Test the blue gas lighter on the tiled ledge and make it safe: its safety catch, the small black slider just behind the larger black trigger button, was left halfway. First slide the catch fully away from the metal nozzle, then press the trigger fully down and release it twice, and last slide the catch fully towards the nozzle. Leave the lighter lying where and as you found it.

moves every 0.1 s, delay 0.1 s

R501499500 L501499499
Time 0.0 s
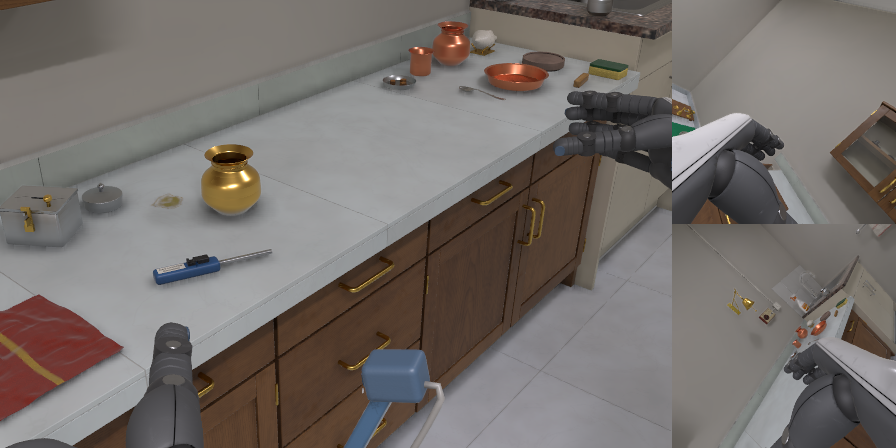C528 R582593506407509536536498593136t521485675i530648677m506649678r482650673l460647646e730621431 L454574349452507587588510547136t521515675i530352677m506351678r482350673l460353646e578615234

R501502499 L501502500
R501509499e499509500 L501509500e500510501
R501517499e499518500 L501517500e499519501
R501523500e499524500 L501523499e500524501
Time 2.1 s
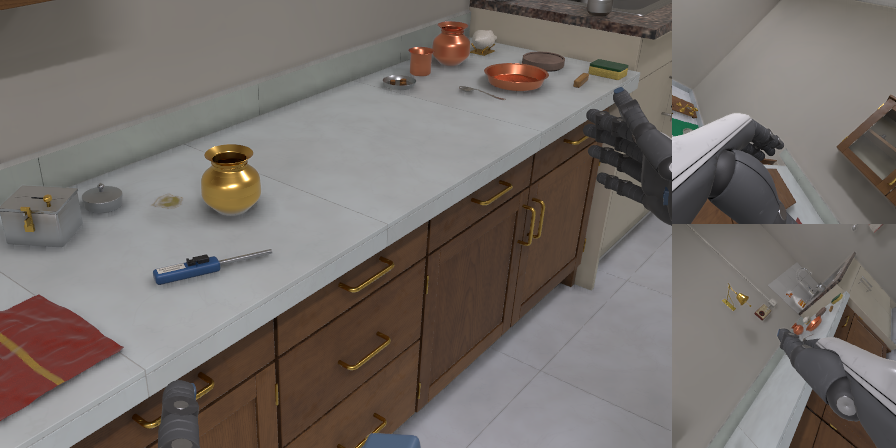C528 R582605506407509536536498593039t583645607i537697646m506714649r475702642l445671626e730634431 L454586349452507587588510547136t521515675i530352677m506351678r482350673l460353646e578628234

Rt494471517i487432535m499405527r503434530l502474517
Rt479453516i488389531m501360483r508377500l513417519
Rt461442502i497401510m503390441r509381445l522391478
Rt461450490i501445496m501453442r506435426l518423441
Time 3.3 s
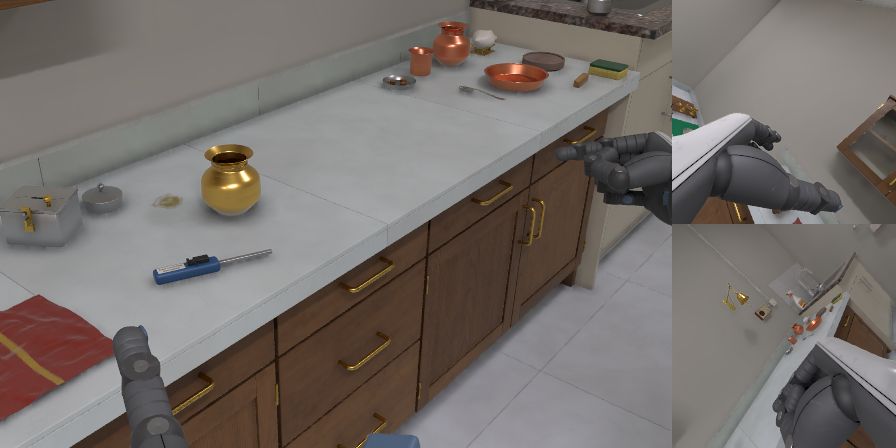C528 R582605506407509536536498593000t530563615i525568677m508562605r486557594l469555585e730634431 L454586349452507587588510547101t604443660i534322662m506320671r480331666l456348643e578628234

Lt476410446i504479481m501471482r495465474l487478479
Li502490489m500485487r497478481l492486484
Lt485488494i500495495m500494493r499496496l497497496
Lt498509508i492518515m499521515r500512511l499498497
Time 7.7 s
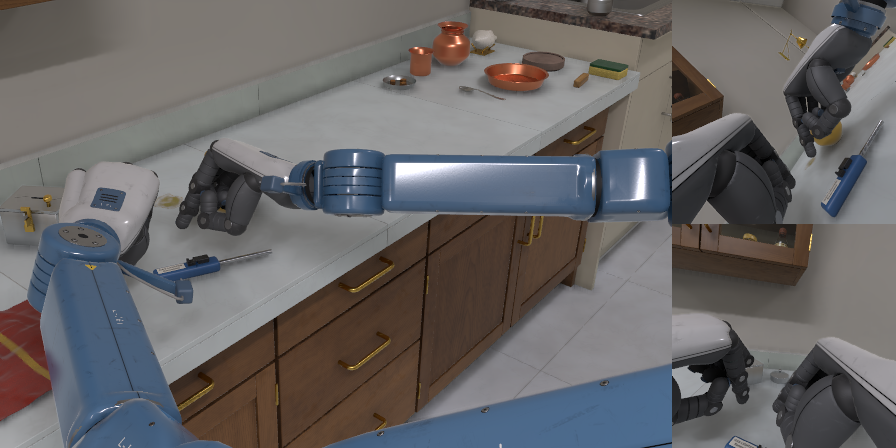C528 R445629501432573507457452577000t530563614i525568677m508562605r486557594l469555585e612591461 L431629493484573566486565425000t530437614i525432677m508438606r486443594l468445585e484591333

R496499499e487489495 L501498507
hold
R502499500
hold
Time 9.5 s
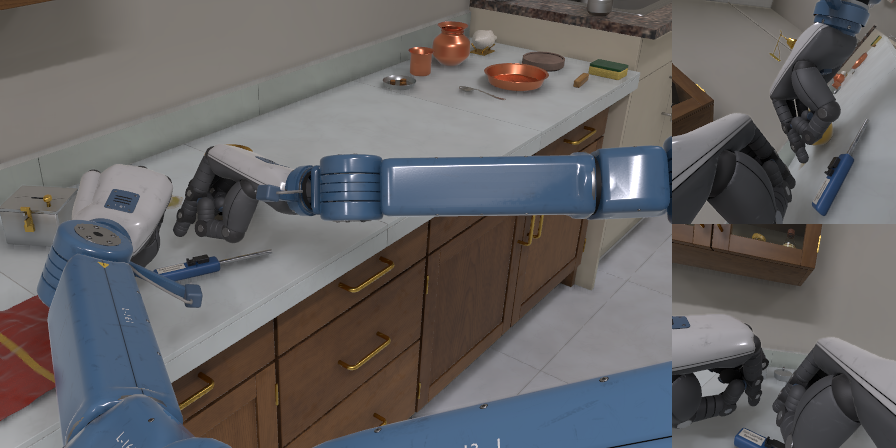C528 R448629495433574508457452576000t530563614i525568677m508562605r486557594l469555585e615594462 L437631488482574565484563424000t530437614i525432677m508438606r486443594l468445585e483593325

R508507489 L509514490e507513496
R506508492 L505513495e508513503
R504508496 L503511499e508511507
R502504498 L501507500e506508508
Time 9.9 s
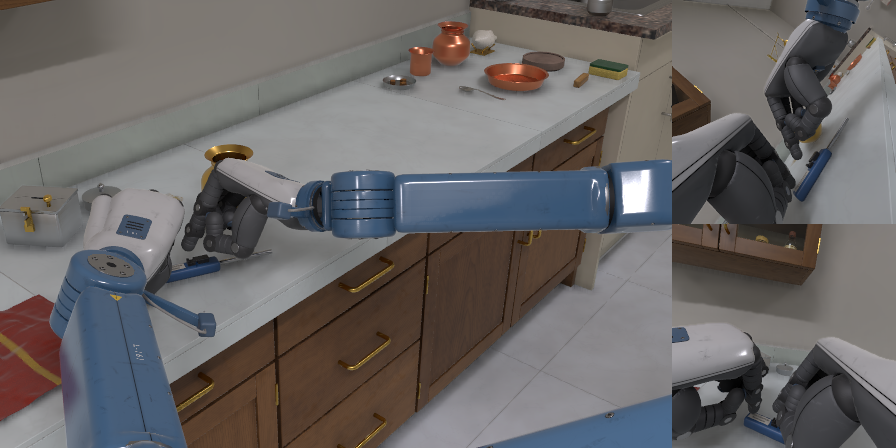C528 R451633491433574508456452576000t530563614i525568677m508562605r486557594l469555585e618598462 L439637485483574565484563424000t530437614i525432677m508438606r486443594l468445585e485597322

R501501499 Le505505507
hold
Li500502499
Li500503499
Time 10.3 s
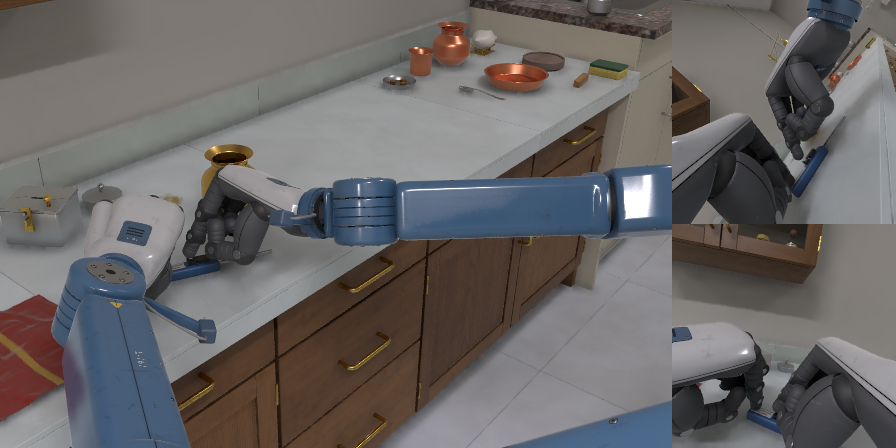C528 R451634491433574508456452576000t530563614i525568677m508562605r486557594l469555585e618598461 L439638484483573566484564425000t530437614i524430677m508438606r486443594l468445585e485597322

L501503500
Li500502499
Li500504499
R501498501 Li500505498
Li500502499
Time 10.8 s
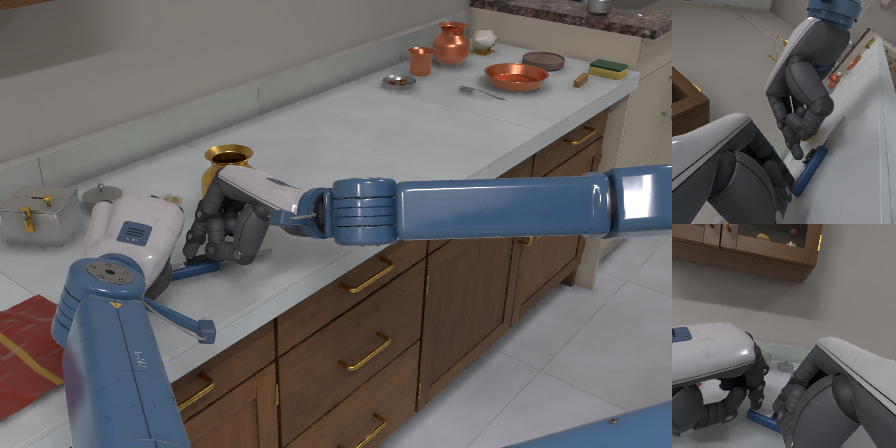C528 R451634491433574508456452576000t530563614i525568677m508562605r486557594l469555585e618598461 L439638485483573566484564425000t530437614i524429678m508438606r486443594l468445585e485597323

Li500503499
Li500501500
hold
R501500500 Li501506498
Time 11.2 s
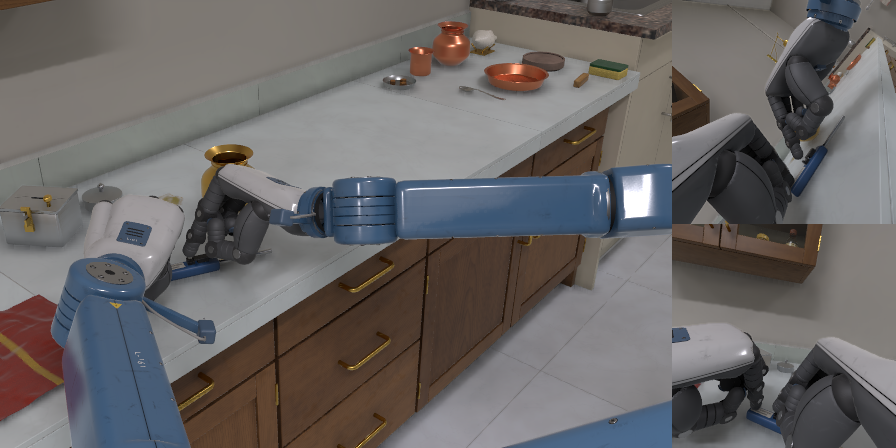C528 R451634491433574508456452576000t530563614i525568677m508562605r486557594l469555585e618598461 L439638484483574566484564425000t530437614i524428678m508438606r486443594l468445585e485597322

R500503501 L502502500i501509497
R500506501 Li501509497
R500507501 Li501509497
R501506500 Li501509497
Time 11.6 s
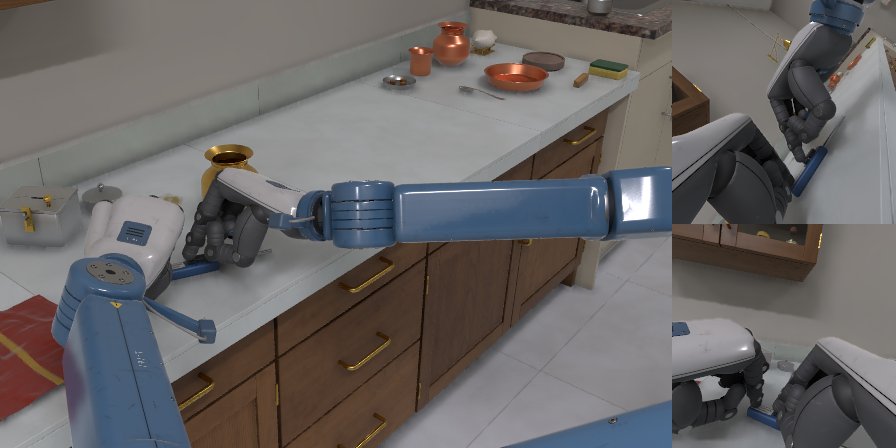C528 R451636492433574508456452576000t530563614i525568677m508562605r486557594l469555585e617598461 L439638485483573566484564425000t530437614i524430678m508438606r486443594l468445585e485597323

R500508499 Li501509497
R500509499 Li501509497
R499508499i499499500
R499508500
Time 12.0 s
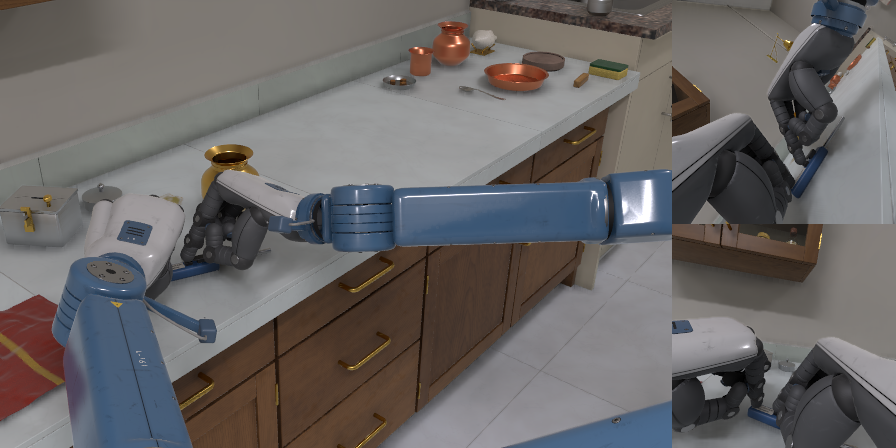C528 R450636491432573508456452576000t530563614i524569677m508562605r486557594l469555585e617599460 L439637485483573566484564425000t530437614i525433677m508438606r486443594l468445585e486597323

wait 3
R501507501
R501505501 Li501505498
R501502501
R501500500e496495500
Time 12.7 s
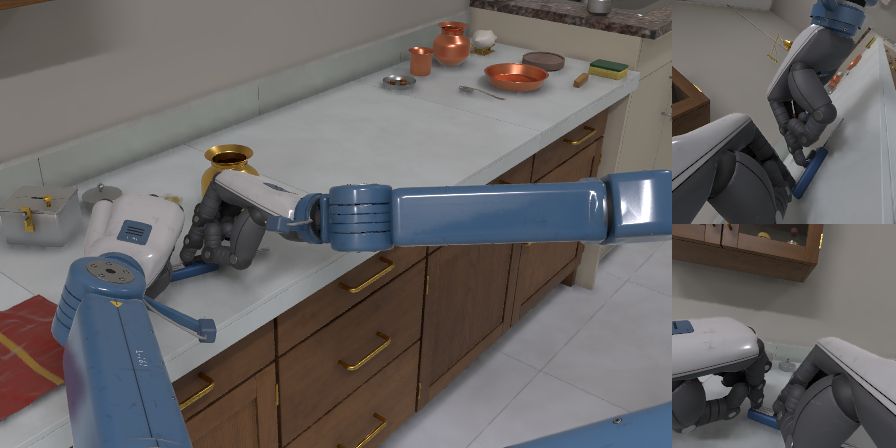C528 R450636491433573508456452576000t530563614i524567677m508562605r486557594l469555585e616598459 L439637485483573566484564425000t530437614i525434676m508438606r486443594l468445585e485597323

R500498500 Li500503499
R501495501
R503493501
R506492502
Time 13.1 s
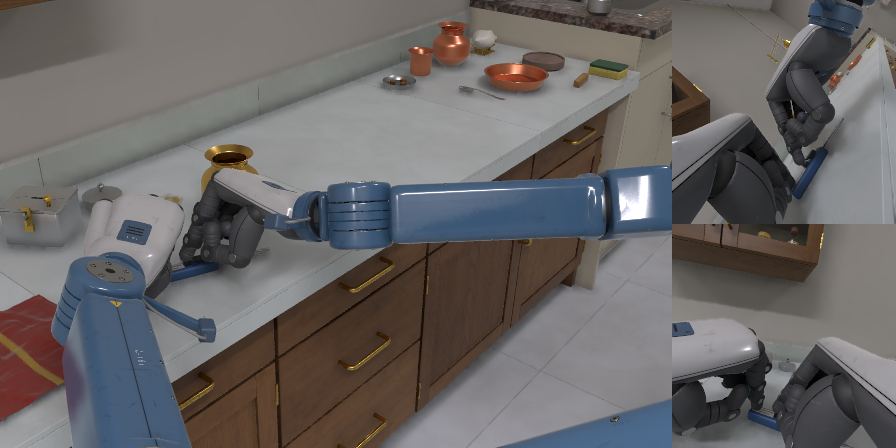C528 R450635491433574508456452576000t530563614i525567676m508562605r486557594l469555585e616597461 L439637485483573566484564425000t530437614i525433677m508438606r486443594l468445585e485597322

R508494503
R510497504
R510500504 Li500503499
R509501504
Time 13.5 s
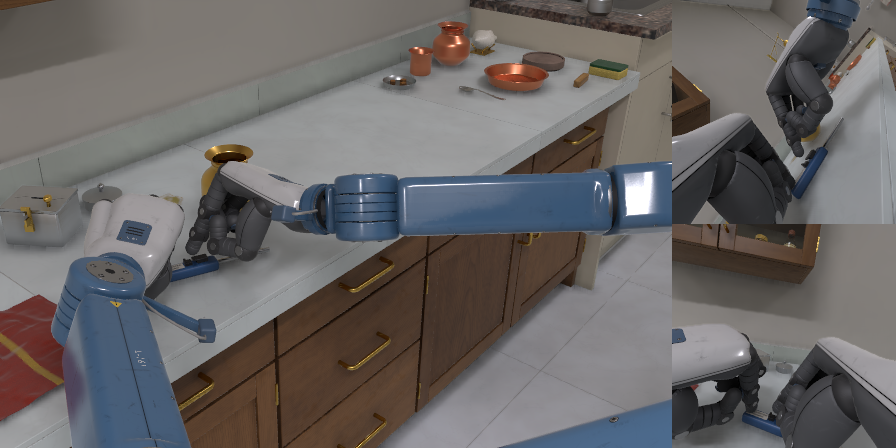C528 R453633492433574508456452576000t530563614i525567676m508562605r486557594l469555585e620598463 L439637484483573566484564425000t530437614i525433677m508438606r486443594l468445585e485597322

R505502502
R503501500
hold
hold
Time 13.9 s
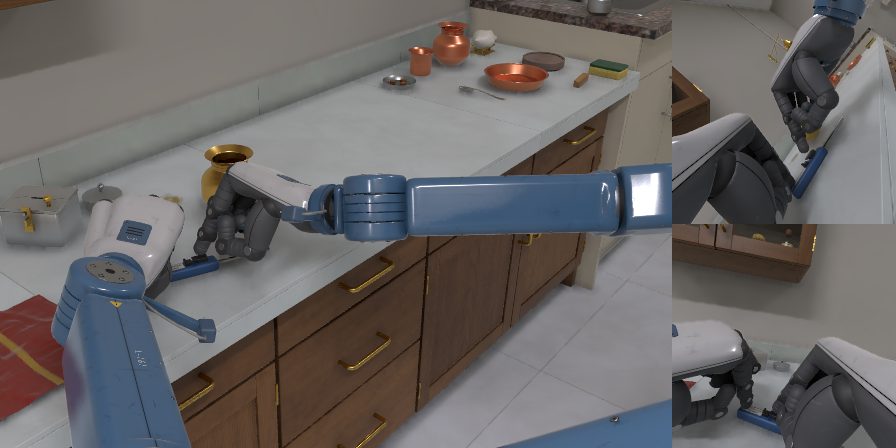C528 R454634493433574508456452576000t530563614i525567676m508562605r486557594l469555585e621598464 L439637484483573566484564425000t530437614i524433677m508438606r486443594l468445585e485597322

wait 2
Li500503499
hold
R500500500
hold
Li500502499
hold
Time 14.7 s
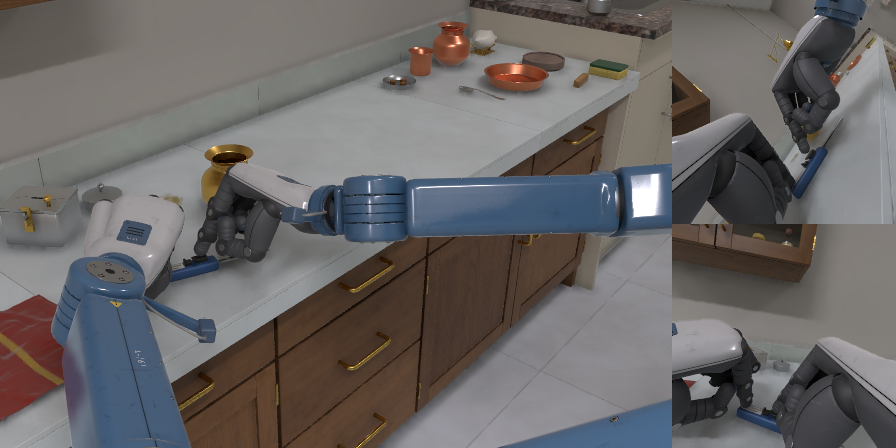C528 R454634493433574508456452576000t530563614i525567676m508562605r486557594l469555585e621598463 L439637484483573566484564425000t530437614i524433677m508438606r486443594l468445585e485597322

hold
R501503500 Li500501500
R501507500 Li499500500
R501511500 Li500501500
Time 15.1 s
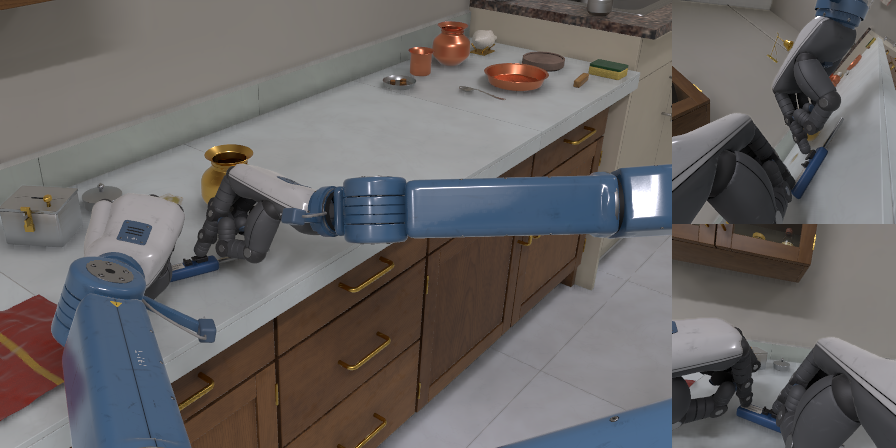C528 R454636493433574508456452576000t530563614i525567676m508562605r486557594l469555585e621599463 L439637484483573566484564425000t530437614i524432677m508438606r486443594l468445585e485597322

R501514500e495503494
R501517500
R501519501i500501500
R500516501
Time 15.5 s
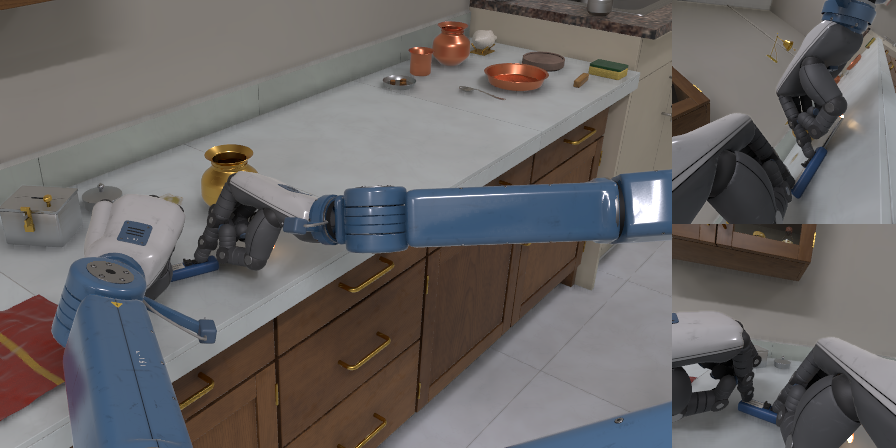C528 R454637493432573508457452576000t530563614i524568677m508562605r486557594l469555585e621600462 L439637484483573566484564425000t530437614i524432677m508438606r486443594l468445585e486597323

hold
R501514501i499503501
R501511501
R500506501
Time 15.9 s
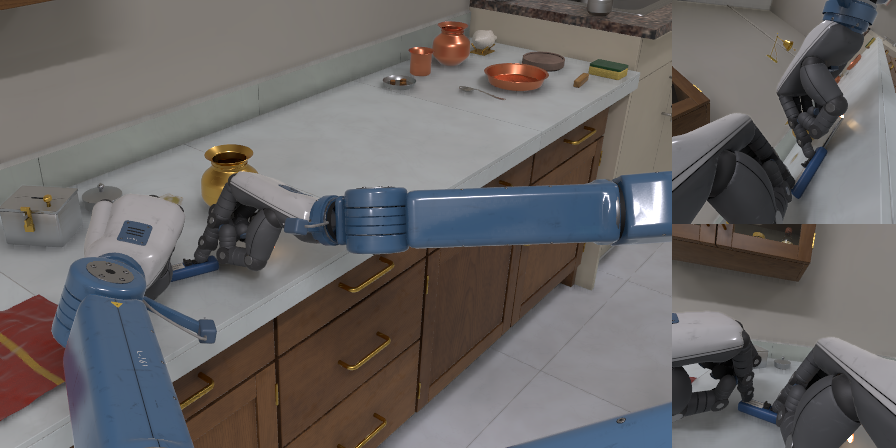C528 R454637493432573508457452576000t530563614i524569677m508562605r486557594l469555585e621600462 L439637484483573566484564425000t530437614i524432677m508438606r486443594l468445585e486597323

R500501501i500501500
R500496501
R501492500
R501492500i499503501
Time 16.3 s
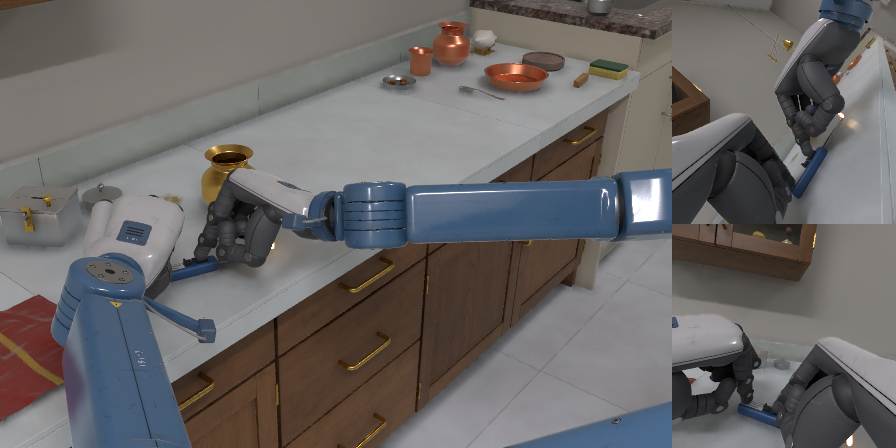C528 R454635493433574508456452576000t530563614i525567676m508562605r486557594l469555585e621599463 L439637484483573566484564425000t530437614i524432677m508438606r486443594l468445585e485597323

R501493500i499504501
Ri499503501
R501497500i500501500
R501502500i500501500
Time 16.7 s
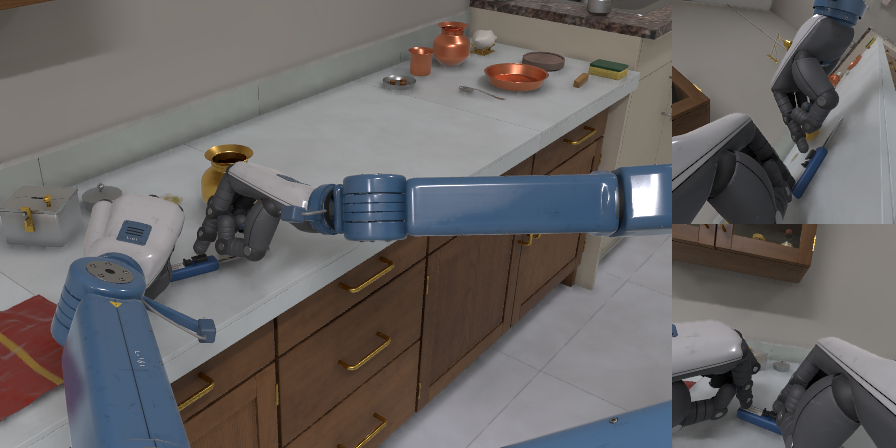C528 R454634493433574508456452576000t530563614i524568677m508562605r486557594l469555585e621598463 L439637484483573566484564425000t530437614i524432677m508438606r486443594l468445585e485597322

R501507500e496500497
R501512500i500499500e495502495
R501515500i500499500e495504493
R501517500i500498499 Li500501499
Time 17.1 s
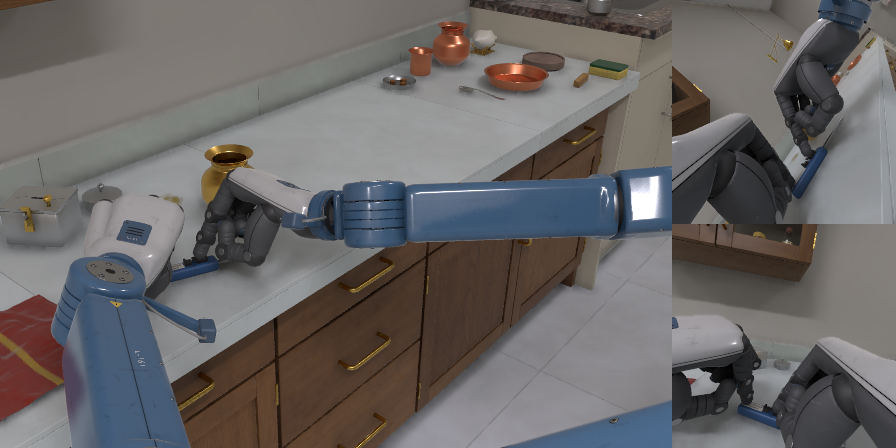C528 R454636493432573508456452576000t530563614i524568677m508562605r486557594l469555585e621599463 L439637484483573566484564425000t530437614i524432677m508438606r486443594l468445585e485597322

R501519500i499500500
R501517501i500499500 Li500500499
Li500498500
R500514502
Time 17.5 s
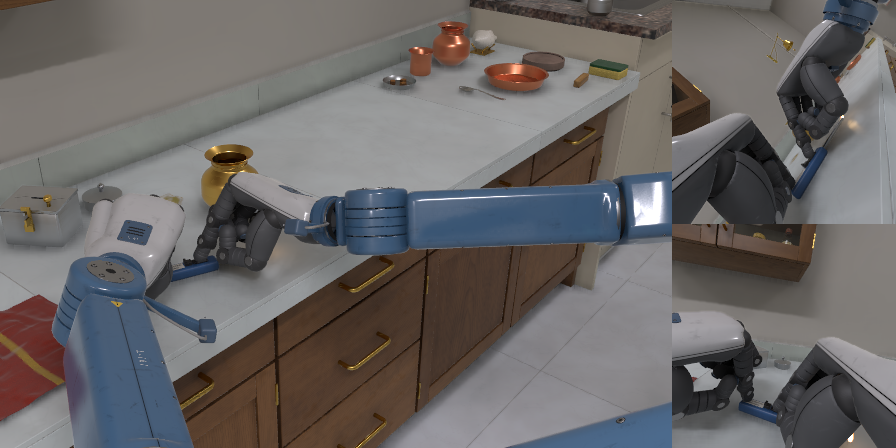C528 R454637493432573508457451576000t530563614i524569677m508562605r486557594l469555585e621600462 L439637484483573566484564425000t530437614i525433676m508438606r486443594l468445585e486597323

R500511502i500498499 Li499498501
R500506502i500497499 Li499497501
R501501501i500496499 Li500498500
R501496501 Li500500499
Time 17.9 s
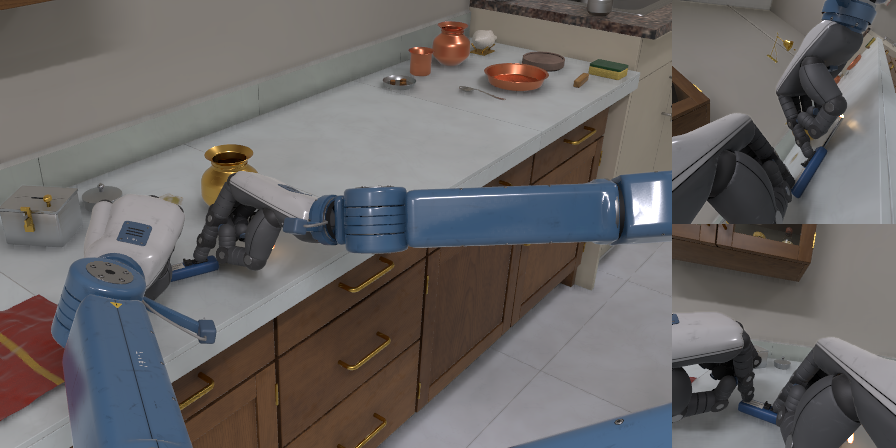C528 R454637493432573508457452576000t530563614i524568677m508562605r486557594l469555585e621600462 L439638484483573566484564425000t530437614i524431677m508438606r486443594l468445585e485597323

R501492500i500498499 Li500499500
R501492500 Li499497501
R501493499 Li499496501
R501494500
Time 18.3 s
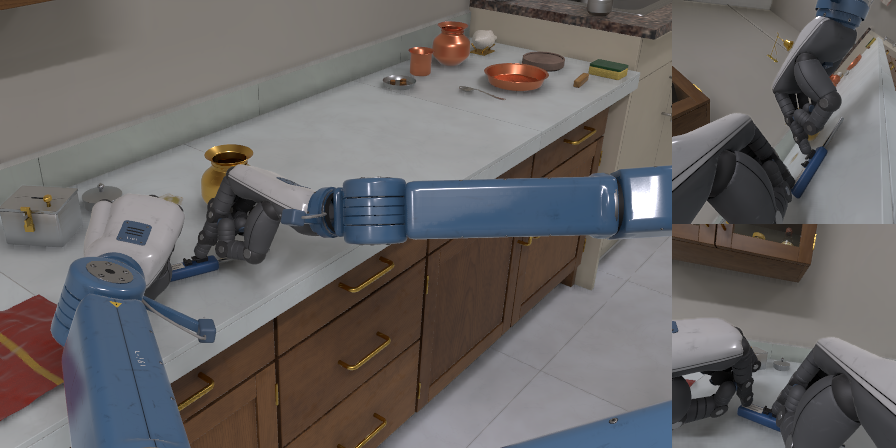C528 R454634493433574508456452576000t530562614i525565676m508562605r486557594l469555585e621599463 L439638484483574566484564425000t530437614i524430677m508438606r486443594l468445585e485597322

hold
Li499497500
hold
Li499496501
R497497499
R493496498
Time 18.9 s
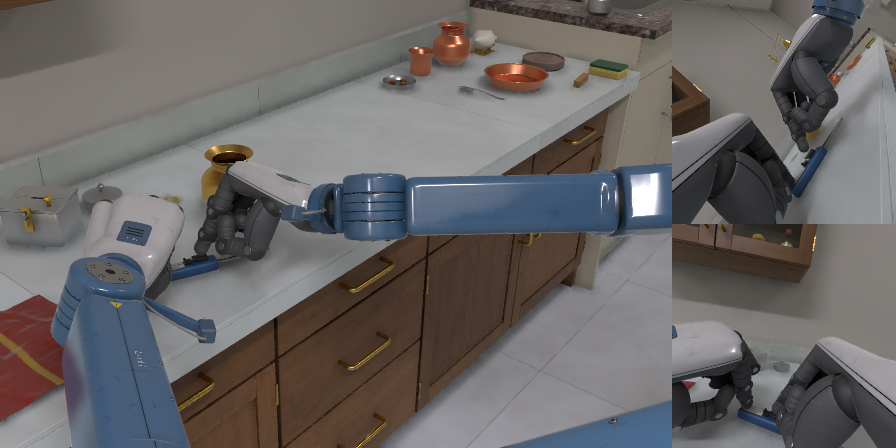C528 R454634493433574508456452576000t530562614i525564676m508562605r486557594l469555585e621598463 L439638484483574566484564425000t530437614i524430677m508438606r486443594l468445585e485597322

R490496495e485492494
R489499494
R489500494
R490503494
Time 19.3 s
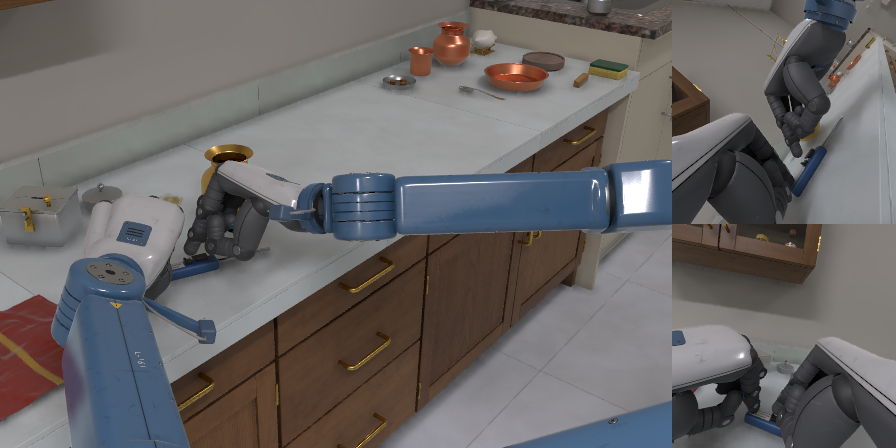C528 R449633491433574507456453576000t530562614i525564676m508562605r486557594l469555585e615596461 L439638484483574566484564425000t530437614i524429678m508438606r486443594l468445585e485597322

R493505496
R496508497
R499506498
R502504500
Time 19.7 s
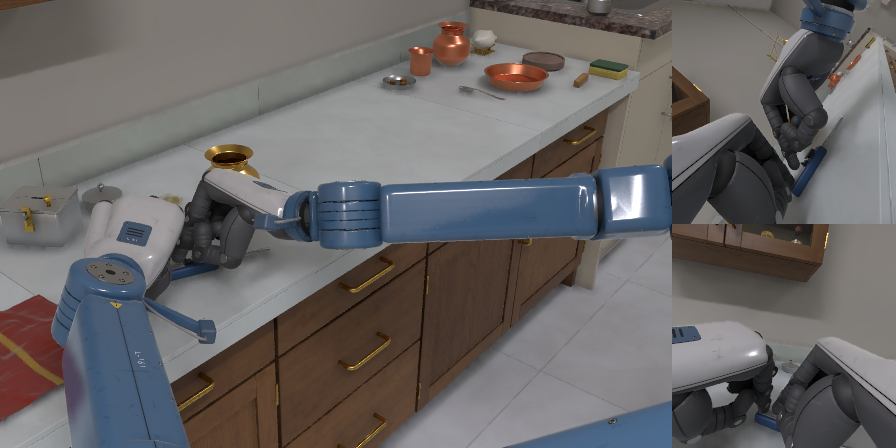C528 R446636490433574507456453576000t530562614i525564676m508562605r486557594l469555585e613597457 L439638484483574566484564425000t530437614i524429678m508438606r486443594l468445585e485597322

R504500502
R505500502
R506500503i500503501
R506501503
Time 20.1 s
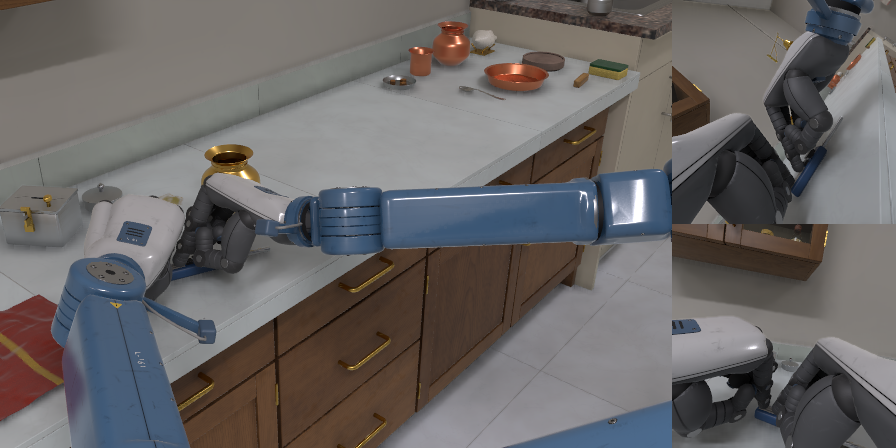C528 R447637490433574508456452576000t530562614i525564676m508562605r486557594l469555585e614598458 L439638484483574566484564425000t530437614i524429678m508438606r486443594l468445585e485597322

R506501503i499503501
R505502502i499504501
Ri499504501
Ri499504501
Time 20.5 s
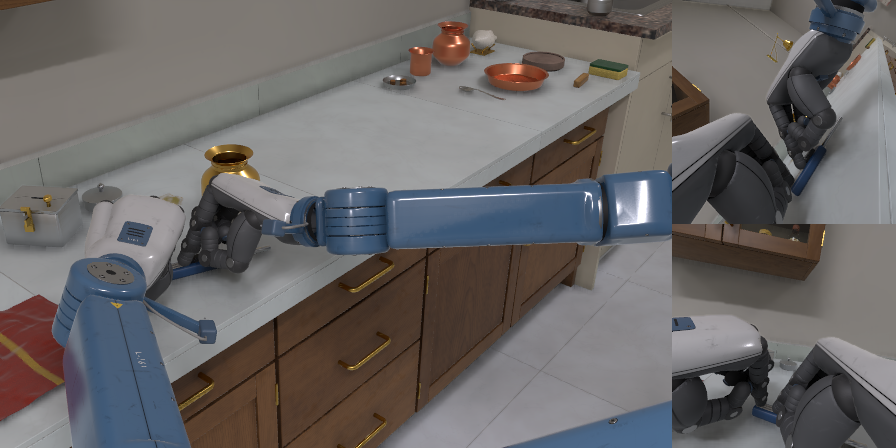C528 R449637491433574508456452576000t530562614i525566676m508562605r486557594l469555585e615598459 L440638485483574566484564425000t530437614i524428678m508438606r486443594l468445585e485597323

R503501501i499505502
Li500499500
R502501501
R499499500 L500501500
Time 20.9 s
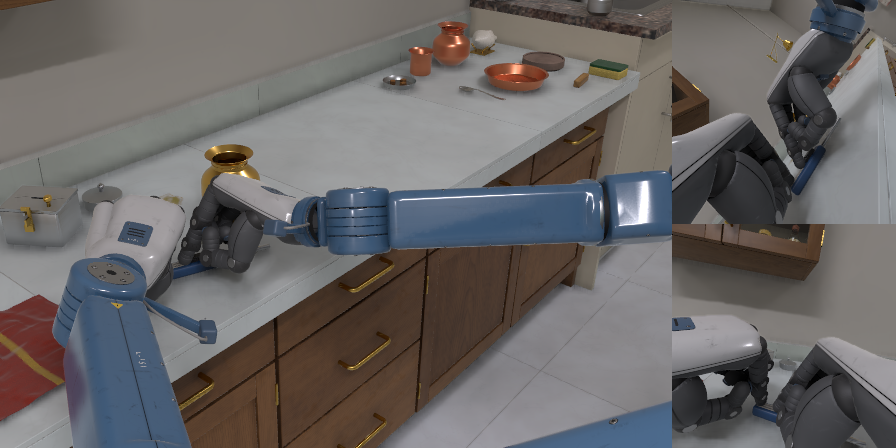C528 R449637491433574508456452576000t530563614i524570677m508562605r486557594l469555585e616598459 L440638485483573566484564425000t530437614i524427678m508438606r486443594l468445585e485597323

R497497499i500501500 L501499501
R497494498 L501497501i500500499
R499489498i499503501 L501494501
R503480498i500498500e499490507 L502484499
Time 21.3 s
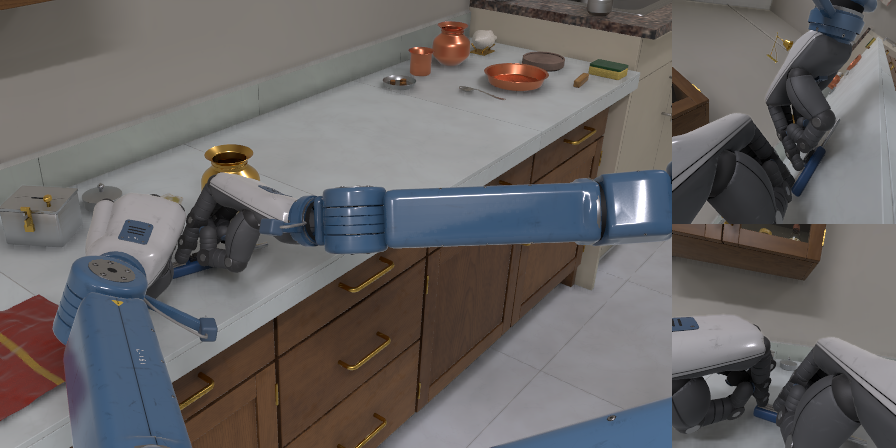C528 R448636491433574508456453576000t530563614i524571677m508562605r486557594l469555585e614597459 L439637485483574565484563424000t530437614i524431677m508438606r486443594l468445585e485596323

R506471499 L503472495i499496501
R514462498i501496499 L504461487i499497501
R522459497 L507458479i500498501
R529462496e523493524 L508461472i500499500
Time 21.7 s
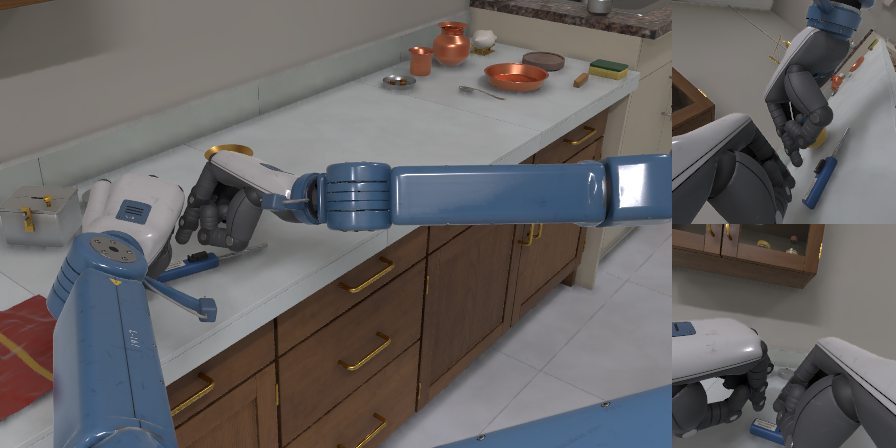C528 R451624490433574508457452576000t530563614i524569677m508562605r486557594l469555585e620594466 L440626482482574565484563424000t530437614i524432677m508438606r486443594l468445585e478586314

R531469496e525493523 L509467470i500501500
R527479497 L508478475
R519487498 L506486483
R510495499 L504493491
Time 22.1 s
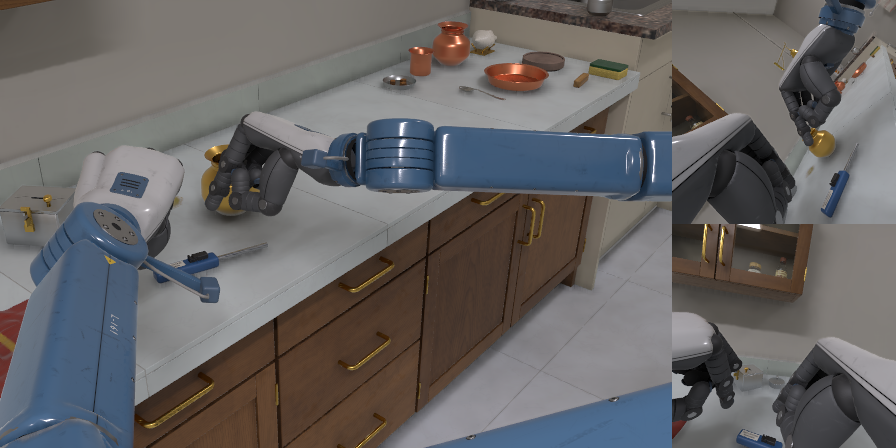C528 R463613489433573508457452576000t530563614i525568677m508562605r486557594l469555585e629593473 L443615471482574565484563424000t530437614i524432677m508438606r486443594l468445585e474576302

R504498500
hold
hold
hold
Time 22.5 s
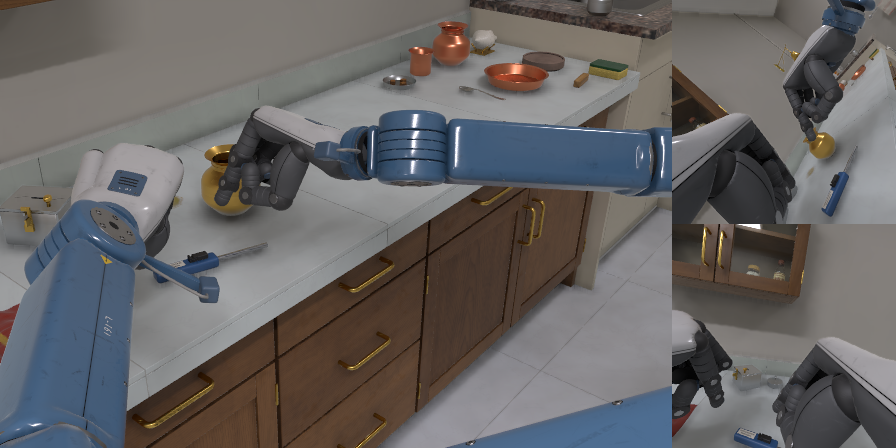C528 R464612489433574508456452576000t530563614i525568677m508562605r486557594l469555585e630593474 L444614470483574565484563424000t530437614i524432677m508438606r486443594l468445585e474575301

hold
hold
L502498500
hold
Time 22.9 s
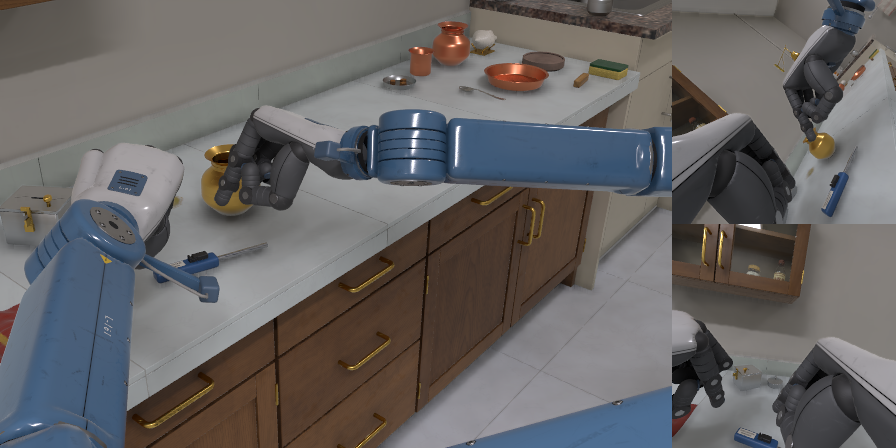C528 R464612489433574508456452576000t530563614i525568677m508562605r486557594l469555585e630593474 L444614470483574565484563424000t530437614i524432677m508438606r486443594l468445585e474575301

hold
L502498500
hold
hold
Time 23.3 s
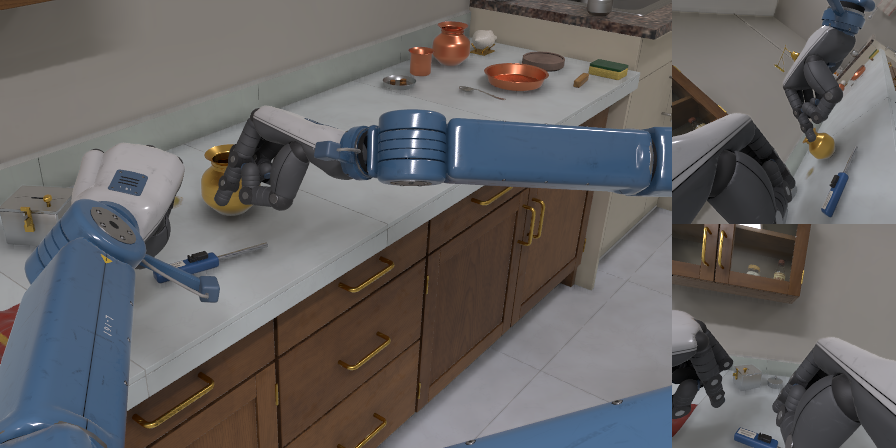C528 R464612489433574508456452576000t530563614i525568677m508562605r486557594l469555585e630593474 L444614470483574565484563424000t530437614i524432677m508438606r486443594l468445585e474575301

done
